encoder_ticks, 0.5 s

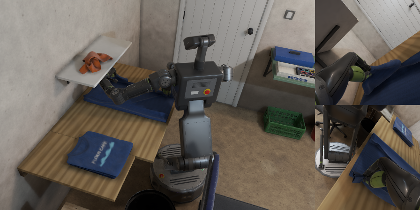R joints 57 2 -77 100 81 -92 -56, 268 94 57, 16 -11 -98, -84 51 -20, 0, tips 15 40 125, 22 51 126, 5 50 126, -13 47 121, -28 49 109. L joints -5 67 4 75 144 -45 -86, 495 499 111, 54 -29 -79, -68 40 -61, 0, tips 14 -42 124, 22 -52 126, 4 -49 126, -13 -47 122, -28 -49 109. Torso joints 412. Base. Camera -1285 633 1327, 73 -21 -65, -22 -97 7
2701,2073,1174,3183,2969,1004,1413,0,15,40,125,22,51,126,5,50,126,-13,47,121,-28,49,109,1995,2811,2090,2899,3685,1542,1071,0,14,-42,124,22,-52,126,4,-49,126,-13,-47,122,-28,-49,109,412,0,0,2048

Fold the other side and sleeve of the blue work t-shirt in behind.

2703,2049,1145,3195,2933,1003,1452,0,22,84,97,17,24,111,5,36,118,-13,47,121,-28,50,109,1877,2750,2271,2880,3622,1435,1068,0,22,-86,97,19,-25,112,6,-33,118,-13,-48,122,-28,-50,109,412,0,0,2048
